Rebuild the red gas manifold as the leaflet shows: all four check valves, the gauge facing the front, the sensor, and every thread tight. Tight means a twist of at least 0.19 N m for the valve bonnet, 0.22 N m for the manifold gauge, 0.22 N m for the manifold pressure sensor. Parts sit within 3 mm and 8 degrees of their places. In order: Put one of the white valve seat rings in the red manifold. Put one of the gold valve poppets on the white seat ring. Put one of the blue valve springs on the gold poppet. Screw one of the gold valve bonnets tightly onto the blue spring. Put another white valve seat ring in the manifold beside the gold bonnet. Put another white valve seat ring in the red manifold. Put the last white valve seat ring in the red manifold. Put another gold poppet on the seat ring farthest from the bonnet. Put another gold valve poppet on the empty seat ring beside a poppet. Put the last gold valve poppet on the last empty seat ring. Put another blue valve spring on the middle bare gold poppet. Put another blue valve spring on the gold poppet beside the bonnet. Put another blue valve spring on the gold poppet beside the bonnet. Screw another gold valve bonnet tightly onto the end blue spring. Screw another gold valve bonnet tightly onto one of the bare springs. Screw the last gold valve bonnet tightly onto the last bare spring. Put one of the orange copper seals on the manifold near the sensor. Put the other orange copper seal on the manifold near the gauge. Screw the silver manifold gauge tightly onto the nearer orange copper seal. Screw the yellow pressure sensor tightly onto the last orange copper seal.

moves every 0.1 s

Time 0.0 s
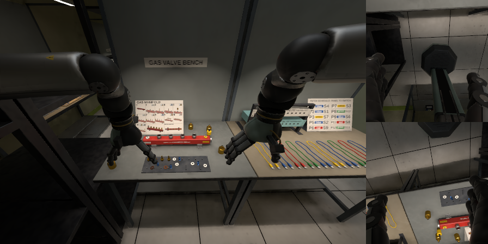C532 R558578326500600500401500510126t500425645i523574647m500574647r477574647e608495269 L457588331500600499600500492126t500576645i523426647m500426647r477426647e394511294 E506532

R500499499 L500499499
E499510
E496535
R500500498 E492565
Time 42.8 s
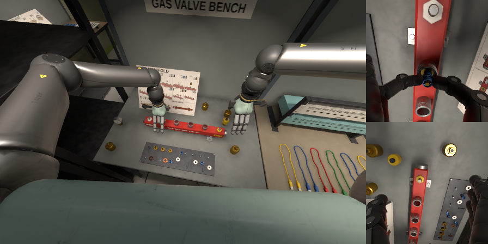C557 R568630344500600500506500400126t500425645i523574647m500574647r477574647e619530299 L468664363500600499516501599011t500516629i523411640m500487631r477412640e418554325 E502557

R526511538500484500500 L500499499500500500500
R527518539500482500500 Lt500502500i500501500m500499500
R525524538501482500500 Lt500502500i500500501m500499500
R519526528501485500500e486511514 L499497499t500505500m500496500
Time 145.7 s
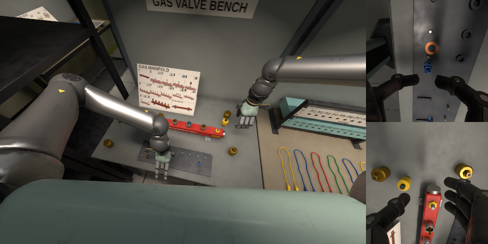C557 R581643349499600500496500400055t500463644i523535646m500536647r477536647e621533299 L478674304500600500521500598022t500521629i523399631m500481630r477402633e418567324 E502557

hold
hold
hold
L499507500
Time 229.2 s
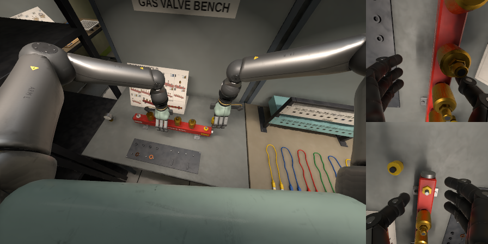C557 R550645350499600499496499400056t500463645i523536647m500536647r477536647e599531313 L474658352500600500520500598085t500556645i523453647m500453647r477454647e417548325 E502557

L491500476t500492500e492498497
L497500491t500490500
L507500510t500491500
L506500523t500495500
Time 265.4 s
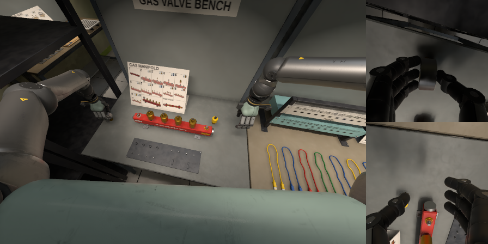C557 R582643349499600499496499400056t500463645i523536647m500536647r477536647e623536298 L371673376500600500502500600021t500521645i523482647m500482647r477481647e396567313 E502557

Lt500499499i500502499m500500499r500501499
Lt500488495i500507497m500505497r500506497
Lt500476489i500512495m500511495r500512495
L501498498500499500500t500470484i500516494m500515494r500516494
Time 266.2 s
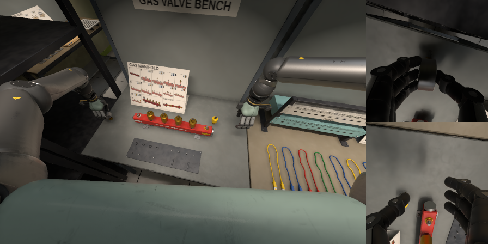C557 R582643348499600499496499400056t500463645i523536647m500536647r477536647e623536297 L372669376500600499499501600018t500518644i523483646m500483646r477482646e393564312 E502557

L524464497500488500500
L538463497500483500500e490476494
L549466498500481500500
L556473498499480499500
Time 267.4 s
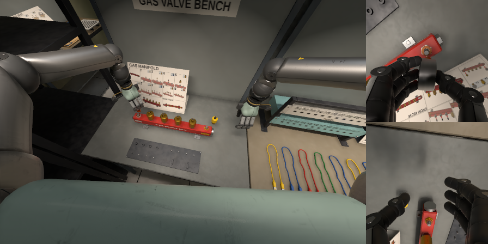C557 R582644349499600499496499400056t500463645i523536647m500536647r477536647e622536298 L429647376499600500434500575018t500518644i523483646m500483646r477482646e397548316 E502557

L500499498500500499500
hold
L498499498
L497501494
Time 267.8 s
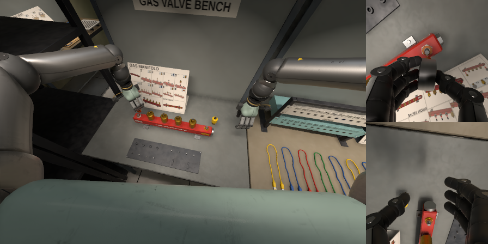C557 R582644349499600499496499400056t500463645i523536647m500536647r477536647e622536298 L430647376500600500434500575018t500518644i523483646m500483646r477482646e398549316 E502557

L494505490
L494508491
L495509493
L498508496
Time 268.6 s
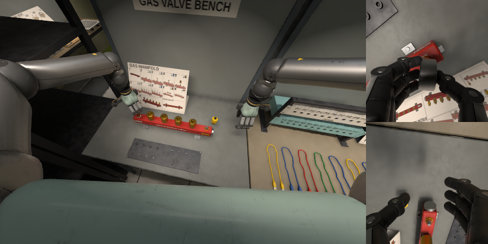C557 R582644349499600499496499400056t500463645i523536647m500536647r477536647e623536298 L427653373500600500434500575018t500519644i523484646m500483646r477483646e395551314 E502557

hold
L501502498
L500504498
hold
L500504498500502500500
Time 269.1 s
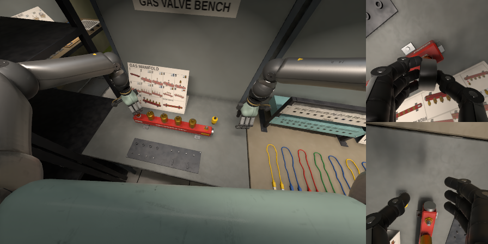C557 R582644349499600499496499400056t500463645i523536647m500536647r477536647e622536298 L427653373500600500434500575018t500519644i523484646m500483646r477483646e395552315 E502557

L500504497500513500500
L500504497500522501500
L500504497500516501500
hold
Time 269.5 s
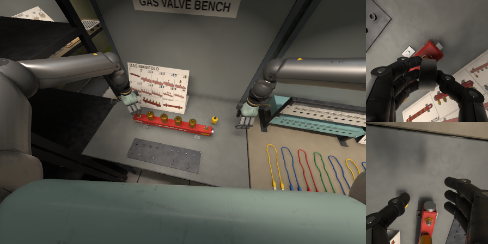C557 R582644349499600499496499400056t500463645i523536647m500536647r477536647e622536298 L427653373500600500451500587018t500519644i523484646m500483646r477483646e395551315 E502557

hold
L500504497500501500500t500479490i500512495m500511496r500512496
L500504497500502500500t500492498i500504499m500504499r500504499
L500504497500502500500t500501500i500499500m500499500r500499500
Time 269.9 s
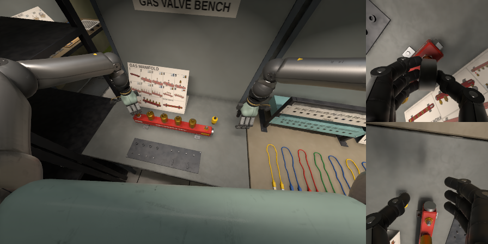C557 R582644349499600499496499400056t500463645i523536647m500536647r477536647e622536298 L427653373500600500453500588019t500519644i523483646m500483646r477483646e395551315 E502557

hold
L500503497500502500500i500499500m500499500r500499500
L500501498500505500500t500500499i500499500m500499500r500499500
L499499498500519500500t500502500i500497500m500497500r500497500
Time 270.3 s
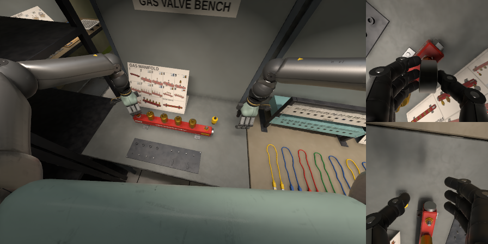C557 R582644349499600499496499400056t500463645i523536647m500536647r477536647e622536298 L427654372500600500457500590023t500522645i523481647m500481646r477481646e395551314 E502557

L499498498500535500500t500506500i500492500m500493500r500493500
L499498499500542501500t500511500i500488499m500490500r500490500e507489505
L499498499500541501500t500516499i500486499m500488500r500488500
L498499495500525500500t500514500i500488500m500488500r500488500
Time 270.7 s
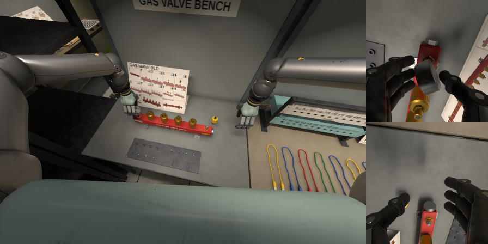C557 R582643349499600499496499400056t500463645i523536647m500536647r477536647e622536298 L426653373500600499513501599042t500531645i523470646m500472646r477472646e396546315 E502557

L500500489t500512500i500490500m500488500r500488500
L506499479t500510500i500490500m500488500r500488500
L512499471t500510500i500490500m500488500r500488500
L510500469500500500500t500507500
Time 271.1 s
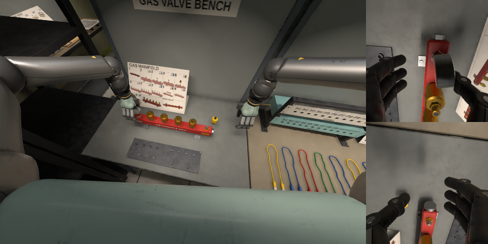C557 R582643348499600499496499400056t500463645i523536647m500536647r477536647e623536297 L429653365500600500520500598073t500548645i523457646m500458646r477457646e392546312 E502557

L503499469
L492499473
L483500480
L475500490t500498500
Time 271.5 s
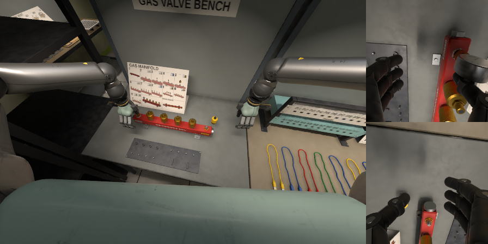C557 R582644349499600499496499400056t500463645i523536647m500536647r477536647e622536298 L427653354500600500521500598081t500552645i523454646m500453646r477453646e384546306 E502557

L473500501
L477500512t500498500
L484500520t500499501
L496499525e516498515
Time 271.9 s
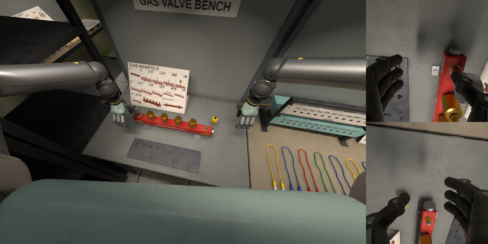C557 R582643349499600499496499400056t500463645i523536647m500536647r477536647e623536298 L418654359500600500520500598077t500548645i523454646m500453646r477453646e383546305 E502557

L507499524
L518498519
L524499510t500502500
L526499498
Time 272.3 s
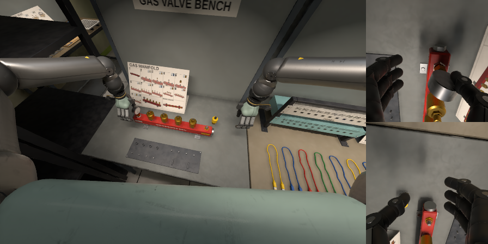C557 R582643349499600499496499400056t500463645i523536647m500536647r477536647e622536298 L423654367500600499520501598077t500548646i523454646m500453646r477453646e391546311 E502557

L524499488
L517499479
L508499473
L495499473
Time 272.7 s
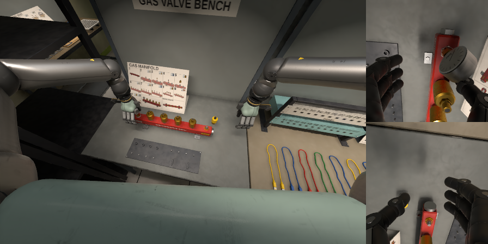C557 R582644348499600499496499400056t500463645i523536647m500536647r477536647e622536297 L430653360500600500520500598081t500552645i523454646m500453646r477453646e389546310 E502557

L485499477t500497499
L476500485
L473500496t500497499
L475500508t500498500
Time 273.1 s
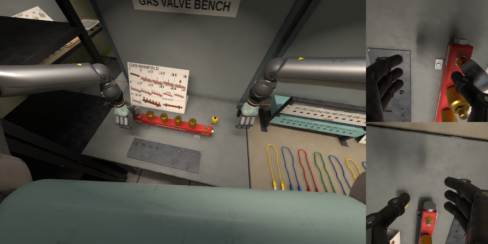C557 R582643349499600499496499400056t500463645i523536647m500536647r477536647e622536298 L422653354500600500521500598077t500548644i523454646m500453646r477453646e382546304 E502557

L481500518e505497505
L492500523t500501500
L503499526t500502500
L515498521t500503500
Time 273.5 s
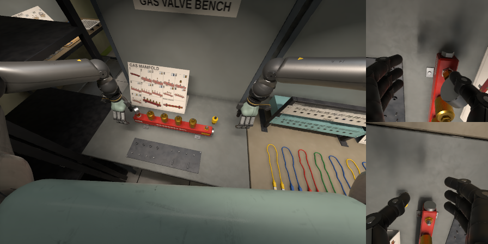C557 R582644349499600499496499400056t500463645i523536647m500536647r477536647e623536298 L418654363500600500520500598075t500546645i523454646m500453646r477453646e386546308 E502557

L523498513t500503500
L526499501t500503500
L525499491t500503500
L520499481
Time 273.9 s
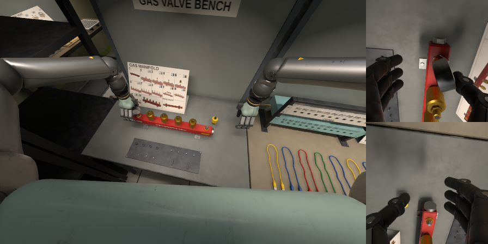C557 R582644348499600499496499400056t500463645i523536647m500536647r477536647e622536297 L427654366500600500520500598080t500551645i523454646m500453646r477453646e392546312 E502557

L512499474
L499500472
L488500474t500497501
L478500483t500496501
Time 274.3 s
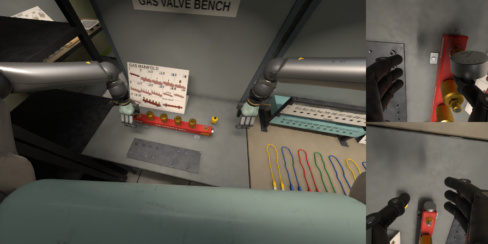C557 R582644349499600499496499400056t500463645i523536647m500536647r477536647e622536298 L428653356500600500520500598081t500552645i523454646m500453646r477453646e386546307 E502557

L473500493t500496501
L473500505
L478499515t500498500e502496502
L488499522
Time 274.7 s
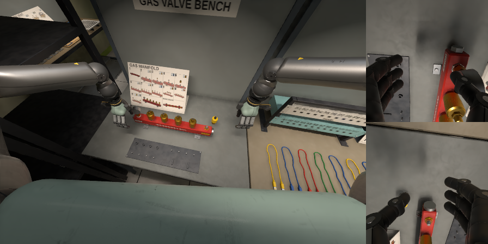C557 R582643349499600499496499400056t500463645i523536647m500536647r477536647e623536298 L418654357500600500520500598076t500547646i523454646m500453646r477453646e383546304 E502557

L499499525
L511499522t500502499
L518499516
L516499508t500503499
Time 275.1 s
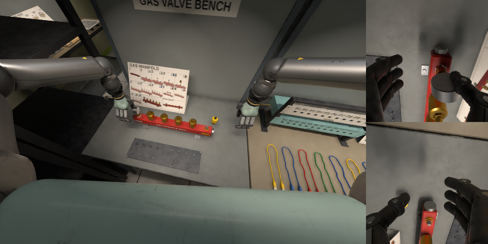C557 R582644349499600499496499400056t500463645i523536647m500536647r477536647e623536298 L421654366500600499520501598076t500546645i523454646m500453646r477453646e390546310 E502557

L510499503500497500500t500504500
L510499509500481500500
L513499516500463500500
L509499512500452500500t500500501
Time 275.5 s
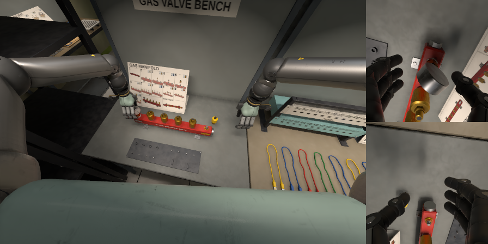C557 R582643349499600499496499400056t500463645i523536647m500536647r477536647e623536298 L426654372500600499490501600079t500550645i523454646m500453646r477453646e395548314 E502557

L503499504500448500500t500499500
L500499499500451500500e502507500
L500499497500459500500
L500499498501474500500
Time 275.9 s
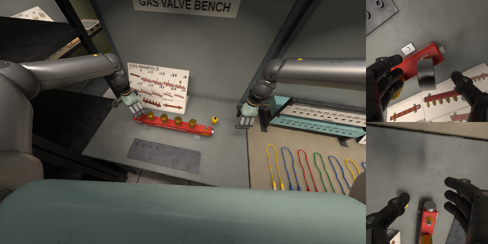C557 R582644349499600499496499400056t500463645i523536647m500536647r477536647e622536298 L427654373500600499427500569078t500549645i523454646m500453646r477453646e395553314 E502557

L500500499501487500500
hold
L500499499500499500500
hold
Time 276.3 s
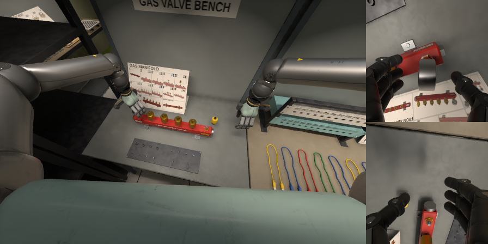C557 R582644349499600499496499400056t500463645i523536647m500536647r477536647e622536298 L426654373500600500420500560078t500549645i523454646m500453646r477453646e394553314 E502557

hold
hold
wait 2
L499499499
hold
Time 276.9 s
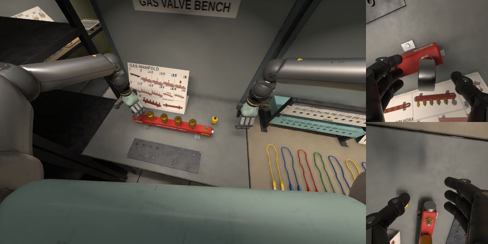C557 R582644349499600499496499400056t500463645i523536647m500536647r477536647e622536298 L426654373500600500420500560078t500549645i523454646m500453646r477453646e394553314 E502557

hold
L500499499
hold
L500499499500497500500t500497500i500504500m500504500r500504500
L500499499500492500500t500493500i500507500m500508500r500507500
L500499499500492500500t500490500i500510500m500510500r500510500
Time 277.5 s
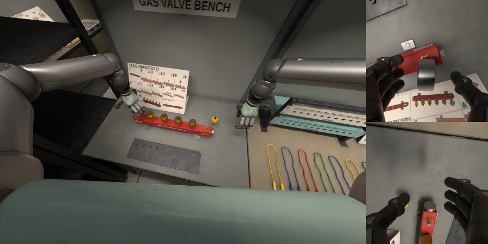C557 R582644349499600499496499400056t500463645i523536647m500536647r477536647e622536298 L426654373500600500417500555072t500546645i523457646m500456646r477456646e394554314 E502557

L500500498500495500500t500490500i500511500m500511500r500511500
Lt500490500i500512500m500511500r500512500
L500499499500500500500t500489500i500512500m500512500r500512500
Lt500488500i500512500m500512500r500512500
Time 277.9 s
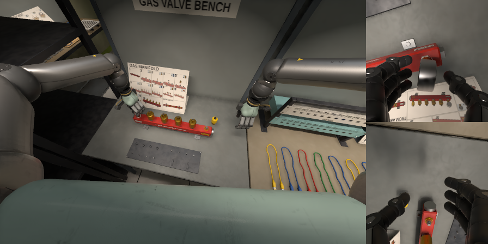C557 R582644349499600499496499400056t500463645i523536647m500536647r477536647e622536298 L426654373500600500414500551048t500535645i523470646m500470646r477470646e394554314 E502557

Lt500488500i500511500m500512500r500512500
Lt500488500i500511500m500511500r500511500
Lt500488500i500509500m500506500r500510500
Lt500495500i500505500m500500501r500499500
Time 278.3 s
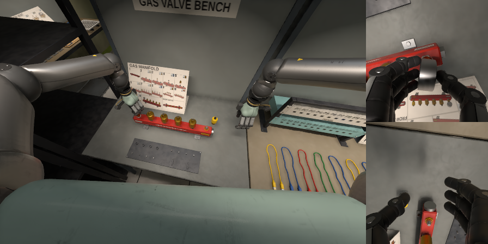C557 R582644349499600499496499400056t500463645i523536647m500536647r477536647e622536298 L426654373500600499414500552023t500522645i523482647m500481647r477480647e394554314 E502557

L499499499t500494500i500499500m500499500
Lt500489496i500505498m500507498r500508497
Lt500479490i500512495m500513495r500515495
L500499498500512500500t500472484i500519493m500518493r500520493
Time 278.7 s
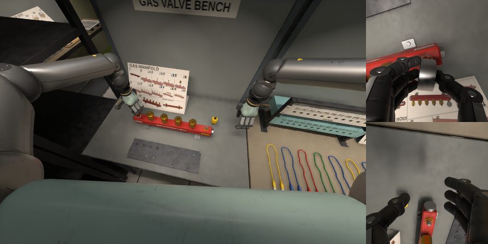C557 R582644349499600499496499400056t500463645i523536647m500536647r477536647e622536298 L426654373500600499414500552019t500518645i523483646m500481647r477480647e395554314 E502557

L499499498500533500500t500473485i500518493
L499499498500546500500t500473485r500518494
L499498498501550501500
L499498498501551501500m500516494r500517494e505488504
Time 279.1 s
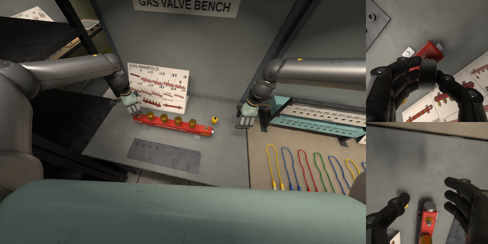C557 R582644348499600499496499400056t500463645i523536647m500536647r477536647e622536298 L426654373500600500459500591018t500518644i523483646m500483646r477482646e395551314 E502557

L498498498500552501500
L498498498500543500500
L498498498500529500500
L498498498501517500500t500471485i500519493r500513495
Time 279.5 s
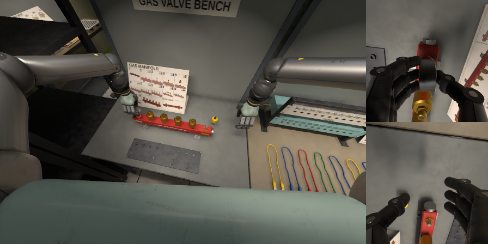C557 R582644348499600499496499400056t500463645i523536647m500536647r477536647e622536297 L426654373500600499519501598018t500519645i523482647m500483646r477486646e396547315 E502557

L499498498501511500500i500520492r500510496
L500498497500506500500
hold
Li500512495m500516494r500508497
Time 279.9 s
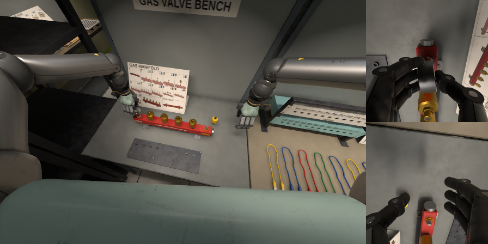C557 R582644348499600499496499400056t500463645i523536647m500536647r477536647e623536297 L426654373500600499529501596019t500519645i523487645m500483646r477487645e396546315 E502557

L501498497
hold
Lt500484494i500506498m500508497r500504499
L501498497500499500500t500501500i500501500m500501500r500501500
Li500499500m500499500r500499500
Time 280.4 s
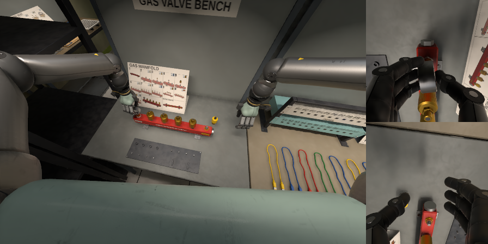C557 R582644348499600499496499400056t500463645i523536647m500536647r477536647e623536297 L426654373500600499528501596021t500521645i523487645m500482647r477487646e396546315 E502557

L501499497500500500500
L502499498t500499500i500498500m500499500r500499500
Lt500500499m500499500r500498500
Lt500504499i500493500m500495500r500494500
Lt500508500i500486501m500492500r500489501
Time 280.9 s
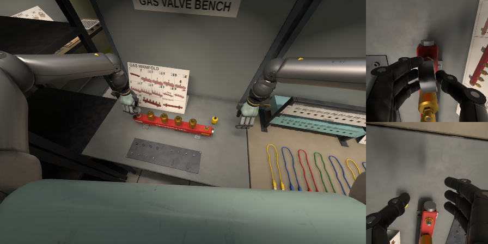C557 R582644348499600499496499400056t500463645i523536647m500536647r477536647e623536298 L426654373500600499529501596026t500523645i523485645m500480647r477484645e396546315 E502557

L503499497500496500500t500508500i500484501r500490501
L504500498500489500500t500504500i500487501m500496500r500493501
L503500499500484500500t500501500i500497501
L503500499501485500500i500502501r500498500
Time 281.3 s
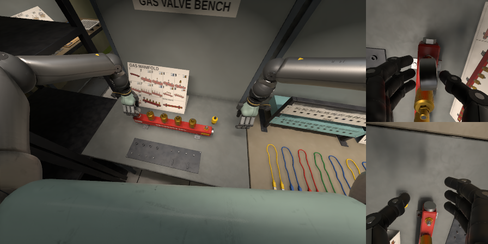C557 R582644349499600499496499400056t500463645i523536647m500536647r477536647e622536298 L427654373500600499515501599038t500529645i523470646m500473647r477474647e396547315 E502557

L502500499501490500500
L501500498500496499500i500502500
L500499498
L499499499500500500500
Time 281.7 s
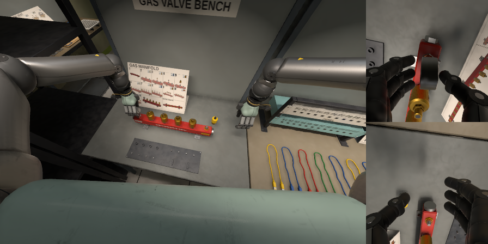C557 R582644349499600499496499400056t500463645i523536647m500536647r477536647e622536298 L427654372500600500506500600038t500529645i523473647m500473647r477473646e396548315 E502557

L500499499
Lt500497500i500504500m500504500r500503500
L501499499500499500500t500493500i500507500m500507500r500507500
Lt500490500i500510500m500510500r500510500
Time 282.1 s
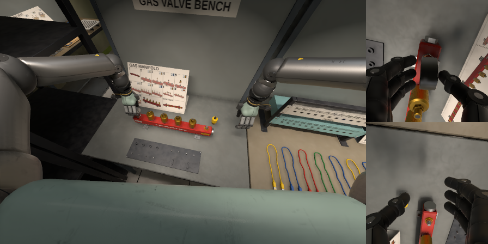C557 R582644349499600499496499400056t500463645i523536647m500536647r477536647e622536298 L428654373500600500505500600033t500526645i523476647m500476647r477476646e396548315 E502557

L500499498500500500500t500489500i500511500m500510500r500511500
L500499498t500493498i500504499m500504499r500503499
Lt500484493i500507497m500507497r500506497
Lt500474487i500512495m500512495r500512495
